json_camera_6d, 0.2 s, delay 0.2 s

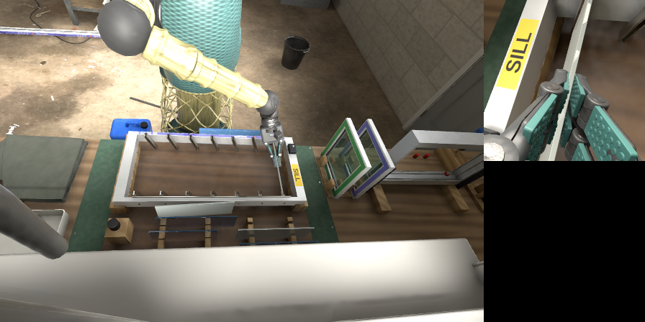R 136 -2 972, 21 90 38, -98 17 13, 5. Base. Camera 1648, 15 -56 -82
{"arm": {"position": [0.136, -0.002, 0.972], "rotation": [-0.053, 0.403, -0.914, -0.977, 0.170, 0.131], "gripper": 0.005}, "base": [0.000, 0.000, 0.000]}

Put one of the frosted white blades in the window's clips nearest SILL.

{"arm": {"position": [0.137, -0.001, 0.975], "rotation": [-0.052, 0.400, -0.915, -0.976, 0.173, 0.131], "gripper": 0.021}, "base": [0.000, 0.000, 0.000]}
